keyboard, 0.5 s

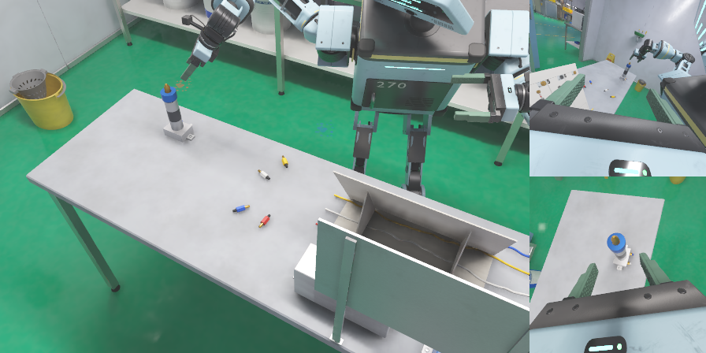R -287 799 1197, -64 77 6, 10 0 100, 74. L 425 692 863, -98 7 18, 17 -14 98, 110. Camera 1073, -4 74 67, 100 6 0

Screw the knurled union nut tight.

esc
